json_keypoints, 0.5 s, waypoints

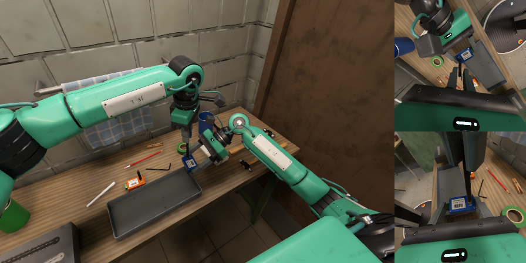R 512 -184 86, -1 85 -53, 100 1 -1, 69. L 533 -181 192, 1 1 -100, -74 67 0, 14. Base. Head -24 41. Camera 132 -37 585, 69 -31 -66, -41 -91 0
{"right": {"points": [513.8, -286.3, 149.2, 467.5, -184.8, 86.4, 556.6, -183.6, 85.9]}, "left": {"points": [532.4, -182.2, 311.7, 520.8, -169.2, 191.8, 546.1, -192.3, 191.7]}, "base": [0.0, 0.0, 0.000], "head": [-0.420, 0.715]}

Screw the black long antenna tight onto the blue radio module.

{"right": {"points": [513.6, -286.1, 149.3, 472.2, -184.6, 86.4, 551.8, -184.0, 85.3]}, "left": {"points": [531.8, -182.5, 312.2, 529.3, -172.0, 192.3, 537.1, -190.7, 192.2]}, "base": [-0.3, 0.1, 0.000], "head": [-0.430, 0.713]}
